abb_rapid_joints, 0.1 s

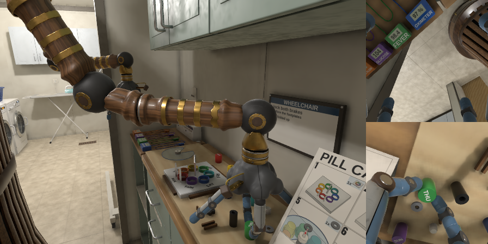R joints -4 23 50 73 -17 -88 -105, 597 -526 53, 0 0 -100, 47 88 0, 29, tips 0 -24 179, 146 0 158, 0 24 179, -146 0 158. L joints 82 50 -113 119 45 -93 135, 483 292 200, 0 0 -100, 0 -100 0, 195, tips 0 110 179, 110 0 179, 0 -110 179, -110 0 179. Torso joints 714. Base. Camera 242 -894 457, 41 88 -25, 90 -43 -3
T_ROB_R: MoveAbsJ [-4.5,23.1,50.0,72.8,-17.4,-88.0,-104.6], vmax, fine, tool0;
T_ROB_R: g_MoveTo 28.8;
T_ROB_R: Set_thumb [0.0,-24.1,178.7];
T_ROB_R: Set_index [146.1,0.0,157.5];
T_ROB_R: Set_middle [0.0,24.3,178.8];
T_ROB_R: Set_ring [-146.1,0.0,157.5];
T_ROB_L: MoveAbsJ [81.8,49.6,-113.0,119.5,44.5,-93.4,134.8], vmax, fine, tool0;
T_ROB_L: g_MoveTo 195.4;
T_ROB_L: Set_thumb [0.0,109.7,178.8];
T_ROB_L: Set_index [109.8,0.0,178.8];
T_ROB_L: Set_middle [0.0,-109.8,178.8];
T_ROB_L: Set_ring [-109.8,0.0,178.8];
Set_torso [713.8];
Set_base [0.0,0.0,0.0];

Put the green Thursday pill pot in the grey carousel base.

T_ROB_R: g_MoveTo 12.9;
T_ROB_R: Set_thumb [0.0,-25.1,178.7];
T_ROB_R: Set_index [146.1,0.0,158.3];
T_ROB_R: Set_middle [0.0,23.3,178.8];
T_ROB_R: Set_ring [-146.1,0.0,158.3];
Set_base [-0.1,-0.1,0.0];
